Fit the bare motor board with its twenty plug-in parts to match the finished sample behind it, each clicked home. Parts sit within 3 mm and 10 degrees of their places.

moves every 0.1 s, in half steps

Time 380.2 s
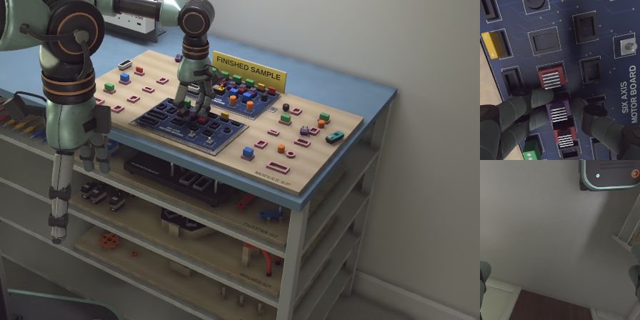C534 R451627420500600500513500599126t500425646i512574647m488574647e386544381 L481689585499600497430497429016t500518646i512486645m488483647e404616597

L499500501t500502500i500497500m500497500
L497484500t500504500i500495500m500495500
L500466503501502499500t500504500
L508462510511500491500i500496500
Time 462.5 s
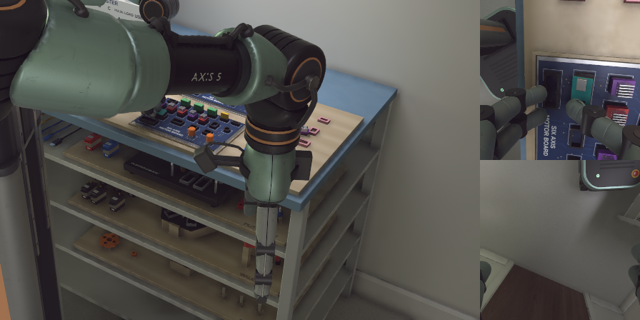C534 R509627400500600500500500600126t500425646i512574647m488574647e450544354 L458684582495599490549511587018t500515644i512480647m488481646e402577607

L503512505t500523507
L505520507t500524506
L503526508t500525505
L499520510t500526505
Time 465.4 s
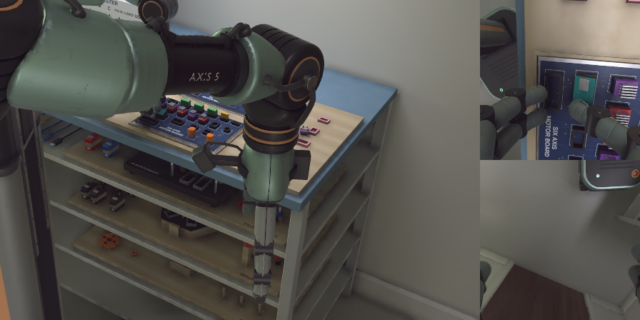C534 R509627400500600500500500600126t500425646i512574647m488574647e450544354 L458685581495599491549510587020t500517643i512480647m488481646e402578606

Lt500530507
hold
hold
L503502505500500500500t500531507m500499500
hold
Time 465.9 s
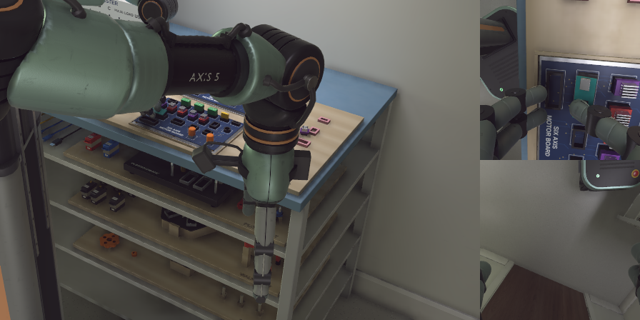C534 R509627400500600500500500600126t500425646i512574647m488574647e450544354 L457684581495599491549510587023t500520645i512480647m488480646e401577607

hold
Lt500525503
Lt500524503
L502508510t500523503
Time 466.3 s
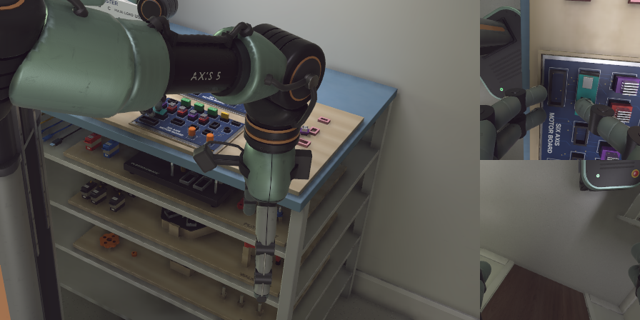C534 R509627400500600500500500600126t500425646i512574647m488574647e450544354 L457683581495600491549510587026t500523646i512480647m488480646e401577607

L502492504t500522503
L501478501501500499500t500520502
L500474500t500508500
L499474499t500485498
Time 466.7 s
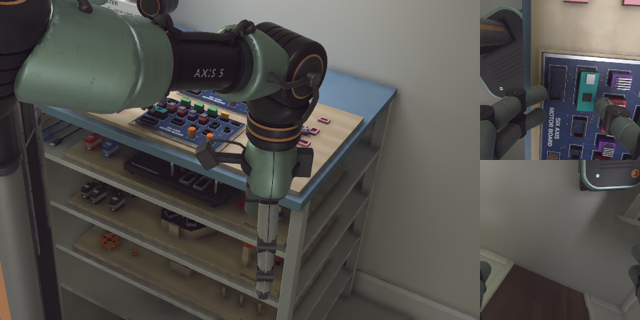C534 R510627401500600500500500600126t500425646i512574647m488574647e451544354 L458680581496600492549509587046t500542649i512480647m488480646e402573610

L499474499t500480497
L497476497t500483497
hold
hold
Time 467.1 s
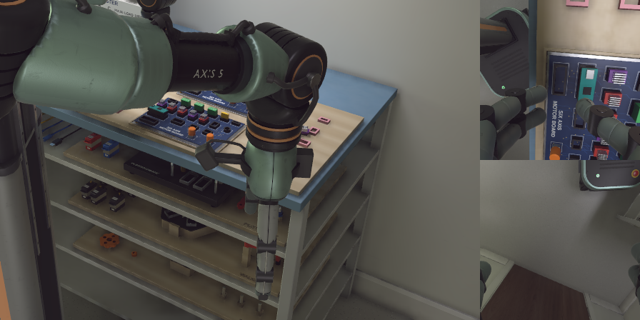C534 R510627401500600500500500600126t500425646i512574647m488574647e451544354 L457676580496600492549509587026t500523646i512480647m488480646e406568616

hold
Lt500499500
Lt500498500i500502500m500501500
L501500501500490500500t500497499i500503499m500502500
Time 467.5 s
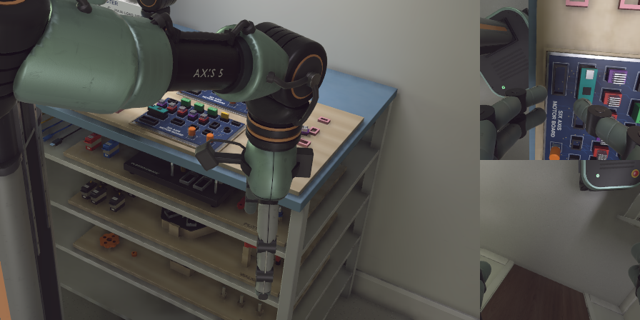C534 R509627401500600500500500600126t500425646i512574647m488574647e450544354 L458676580496600492548509587024t500521646i512481647m488480646e406568616

L503500503500474500500t500499500i500502500m500501500
L506502505499452499500t500497499i500503499m500502500
L507506507497432500500t500500501i500500501m500500501
L512508508497416500500t500497499i500503499m500502499
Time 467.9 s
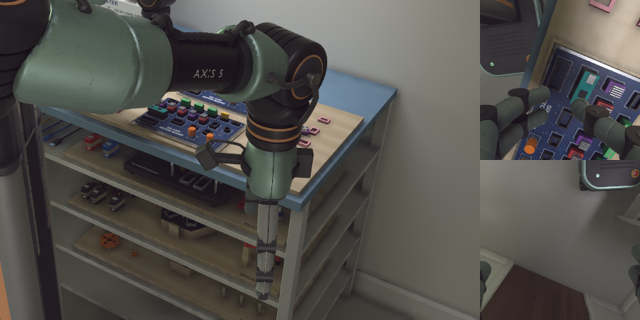C534 R510627401500600500500500600126t500425646i512574647m488574647e450544354 L459677581499599490512510599020t500519645i512482647m488481647e407566617

L512508508499408501500t500500501i500499500m500501500
L512508508497404500500
L512508508499404499500
L512508508499408499500
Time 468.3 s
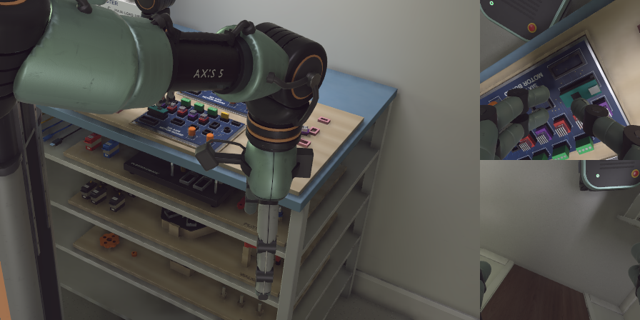C534 R509627401500600500500500600126t500425646i512574647m488574647e450544354 L462678583506599490448511585020t500519646i512482646m488482646e407567617

L512506505499414499500
L509504505499428499500
L506504505499444499500
L504510504500466500500
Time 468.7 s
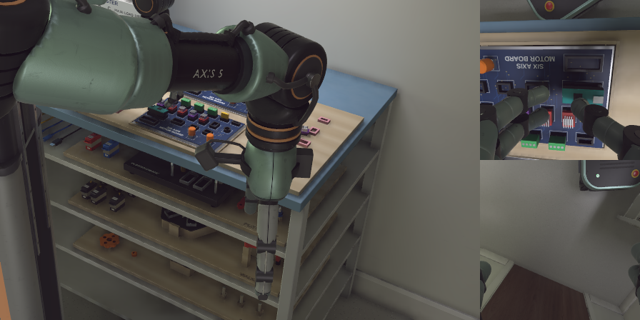C534 R509627401500600500500500600126t500425646i512574647m488574647e450544354 L464679584511599493416513552020t500519646i512482646m488482647e405568615

L501520501500486500500
L499518499
hold
hold
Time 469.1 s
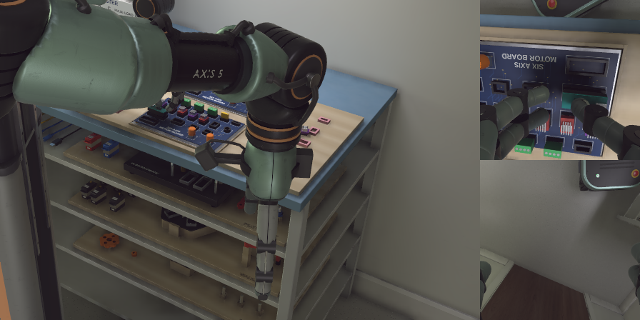C534 R509627401500600500500500600126t500425646i512574647m488574647e450544354 L464682584511599494414513550020t500519646i512482646m488482647e402573610

L499500501
hold
L500508503
L500518503
L497526503
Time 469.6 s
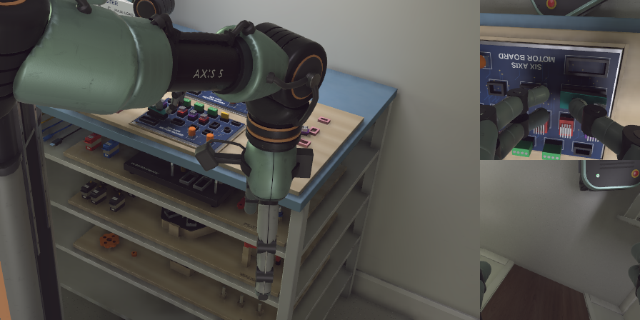C534 R509627400500600500500500600126t500425646i512574647m488574647e450544354 L464684584511599494414512550017t500516644i512482646m488482647e401574609

L495534506
L495534506t500505502
Lt500509504
Lt500512506
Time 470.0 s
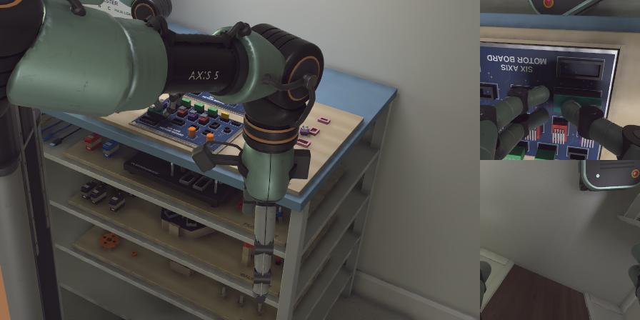C534 R509627400500600500500500600126t500425646i512574647m488574647e450544354 L463686585510599495414512550011t500510640i512482646m488482647e400576606

Lt500515507
Lt500517508
L503508503t500519509
L499492504500500500500t500520509
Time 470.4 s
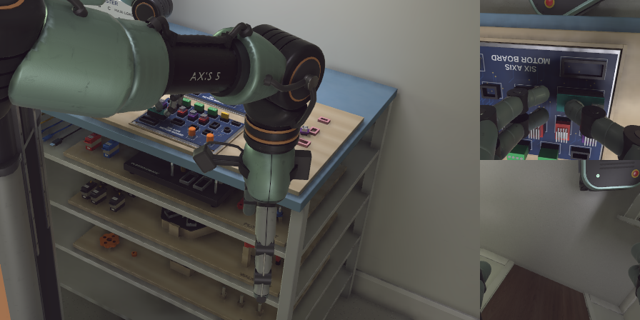C534 R509627400500600500500500600126t500425646i512574647m488574647e450544354 L464685584511599494415512550015t500514643i512482646m488482647e400576607

L510484504t500520508
L528480501501496501500t500518505
L562480497500492500500t500505501
L589482491500490503500t500492497
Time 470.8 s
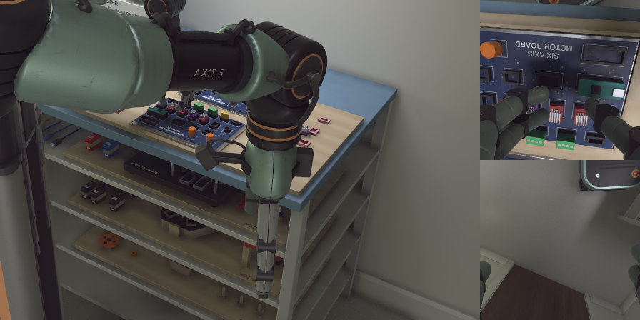C534 R509627401500600500500500600126t500425646i512574647m488574647e451544354 L472681585510599496413511548032t500532649i512482646m488482646e404576609

L610486488502488504500t500488496
L618490488502488504500t500490497
L624494488502488504500
L623496489502486504500
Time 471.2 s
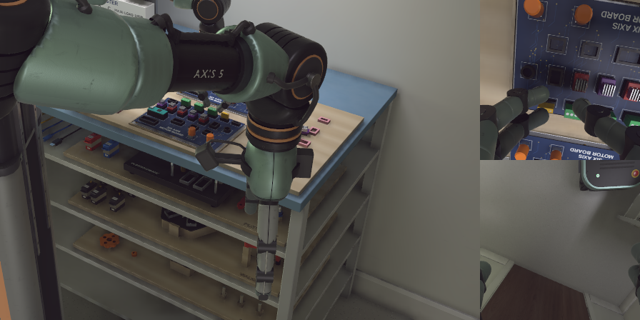C534 R510627401500600500500500600126t500425646i512574647m488574647e450544354 L496680582506600497409507540021t500520646i512482646m488482647e415596599

L623498489502486504500
L623498489502486504500t500499500
L624500488502488504500
L621502488503488503500
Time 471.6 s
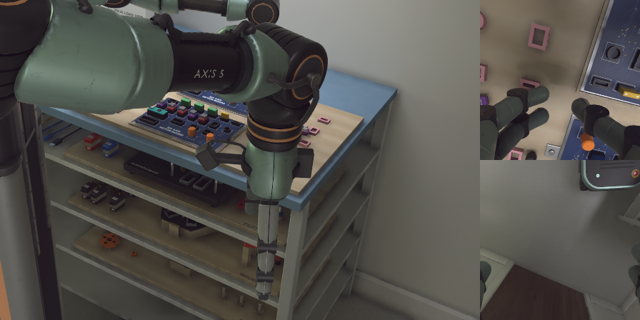C534 R510627401500600500500500600126t500425646i512574647m488574647e450544354 L522680580503600498405504531020t500519646i512482646m488482647e437611585

L620504489503488503500
L610504491502486504500
L590508492502490504500
L568512494501492501500
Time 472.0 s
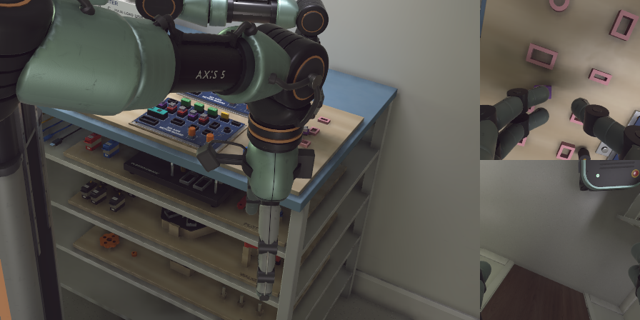C534 R510627401500600500500500600126t500425646i512574647m488574647e450544354 L543682578500600499403500523020t500519646i512482646m488482647e462613575

L538518497
L514518502
L499514501
L496506502
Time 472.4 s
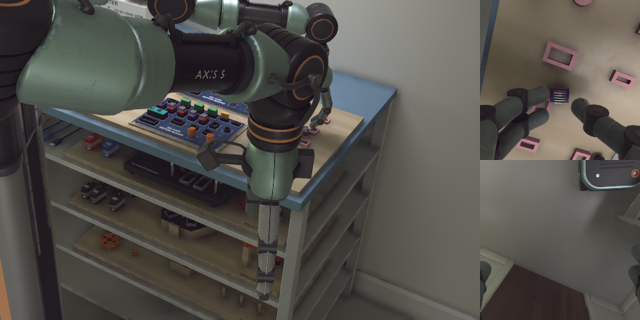C534 R510627401500600500500500600126t500425646i512574647m488574647e450544354 L546685578500600500402500522020t500519646i512482646m488482646e468612572

hold
hold
L499504501
L500510503
L500514503
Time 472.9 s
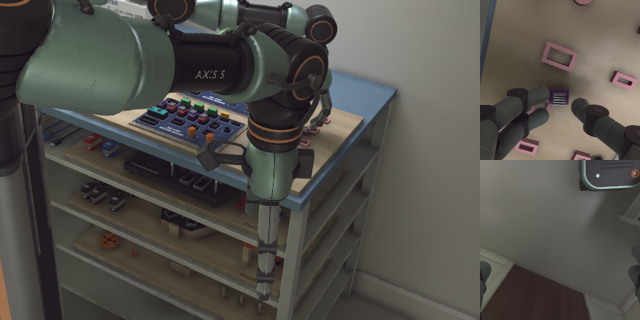C534 R510627401500600500500500600126t500425646i512574647m488574647e450544354 L546686578500600500402500522020t500519646i512482646m488482647e468612572

L499516501
L497514500
L500508500
L499502501
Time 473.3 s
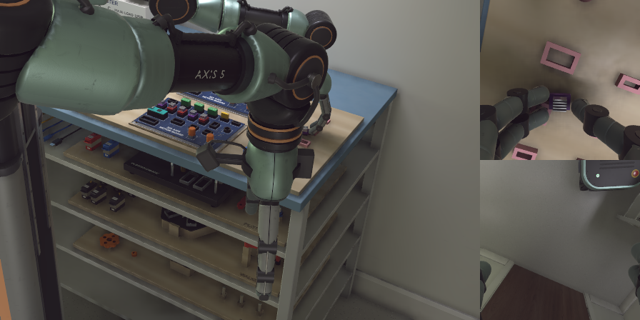C534 R510627401500600500500500600126t500425646i512574647m488574647e450544354 L546689578500600500402500522020t500519646i512482646m488482647e469612571

hold
hold
Lt500494500i500505500m500505500
L496500502
Lt500494500m500505500
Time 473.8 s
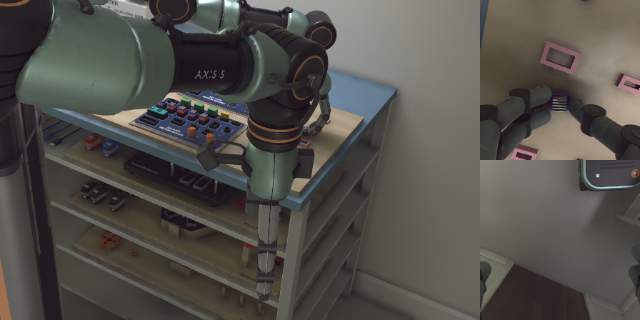C534 R510627401500600500500500600126t500425646i512574647m488574647e450544354 L546689578500600500402500522014t500515646i512485647m488485647e469612571

Lt500499500i500501500m500501500
L497498500500498500500t500494497i500504498m500503498
hold
L499494501t500494498i500505499m500504499
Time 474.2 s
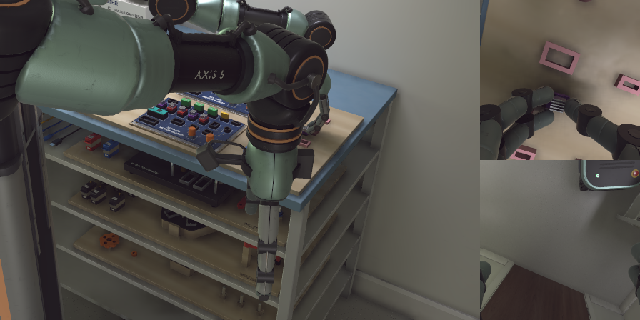C534 R510627401500600500500500600126t500425646i512574647m488574647e450544354 L546689578500600500402500521009t500512645i512486646m488487646e469612571

L499490501t500495499i500505499m500503500
L499482501t500495499i500506499m500503500
L494478500t500495498i500507497m500503499
L479484500t500494498i500509497m500504499
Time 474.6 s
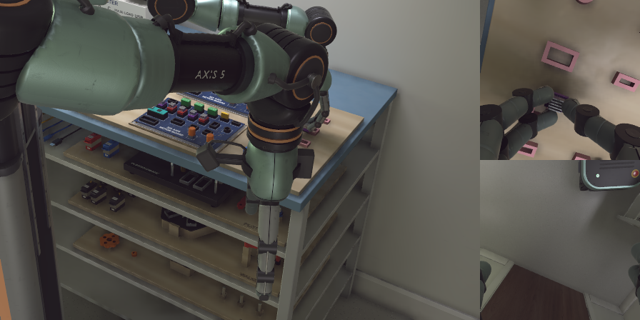C534 R510627401500600500500500600126t500425646i512574647m488574647e450544354 L546686578501600500402501521005t500510645i512486647m488491645e468612572

L463494496t500495498i500508497m500503499
L469508496500502500500
L486518498t500494498i500509497
L499518501m500501500
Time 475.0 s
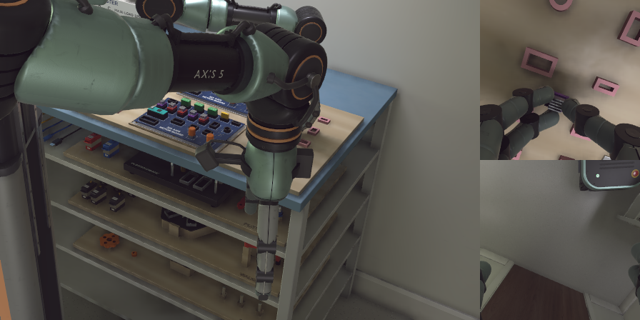C534 R509627401500600500500500600126t500425646i512574647m488574647e450544354 L541687578500600500402500522004t500510645i512486647m488492645e463614572

L501514501t500495498i500508497
Lt500496498i500506498m500499500
Lt500497499
hold
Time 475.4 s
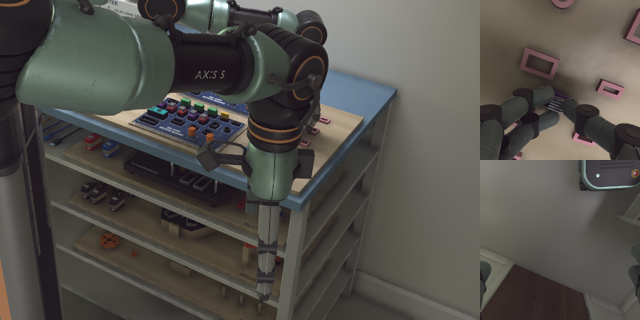C534 R510627401500600500500500600126t500425646i512574647m488574647e450544354 L541689578500600500402500522004t500510645i512486647m488492645e463614572

Li500507498
Li500506498
Lt500499499i500502499
Lt500501500i500499500
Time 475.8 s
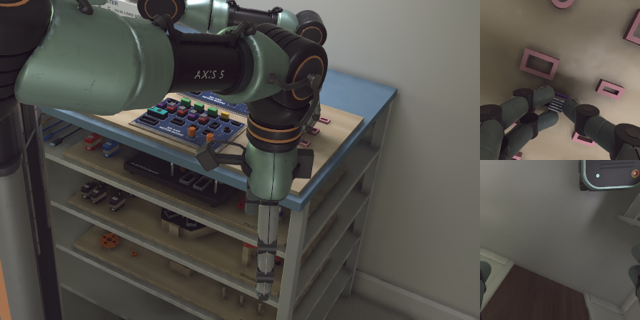C534 R510627401500600500500500600126t500425646i512574647m488574647e450544354 L541689578500600500402500522005t500511645i512487647m488491645e463614572

L499500501t500502500i500497500m500498500
L499498501t500503500i500496500m500496500
L499488501t500504500i500495500m500495500
L499478501t500510500i500493500m500490501
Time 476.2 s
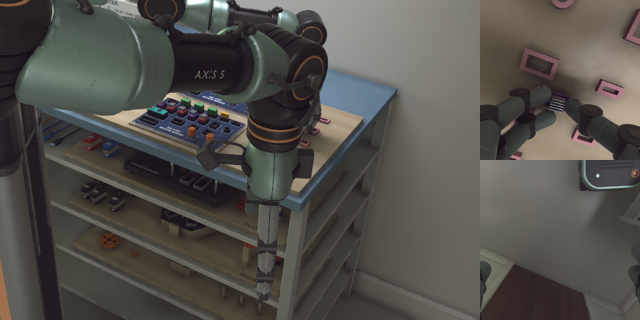C534 R510627401500600500500500600126t500425646i512574647m488574647e450544354 L541689578500600500402500522011t500514645i512483647m488488645e463614572

L499466501i500495500m500491501
L499462501501498499500m500492501
L499472501504490498500
L497488503507480495500
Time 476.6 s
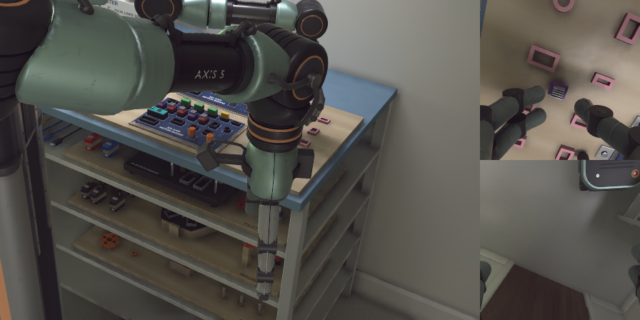C534 R510627401500600500500500600126t500425646i512574647m488574647e450544354 L541682578501600502402501519027t500522645i512478647m488479646e462614573

L496498502512466495500
L496502502517458493500
L497512503517460493500
L497520503512470495500
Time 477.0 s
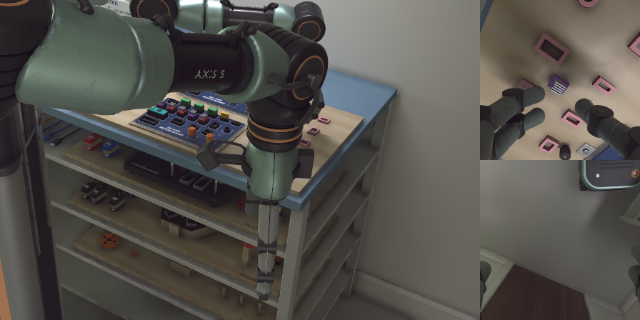C534 R510627401500600500500500600126t500425646i512574647m488574647e450544354 L541683579503599512400504494027t500523645i512478647m488478646e460615569

L499516501507484498500
hold
hold
hold
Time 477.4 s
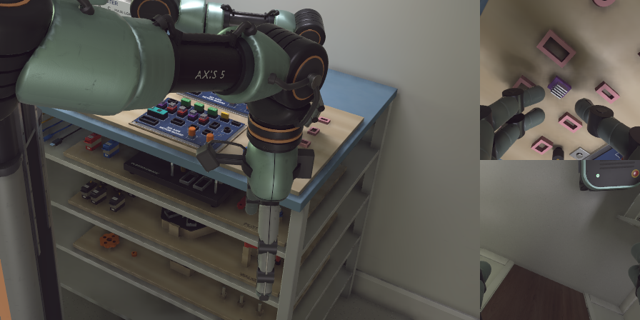C534 R510627401500600500500500600126t500425646i512574647m488574647e450544354 L541685579503599515401505487027t500523645i512478647m488478646e461615567

L499490501m500499500
L499480501500502500500t500496499i500503499m500502500
L500482500500514500500t500499500i500502500
L500494500500530500500t500495499i500504499m500504499
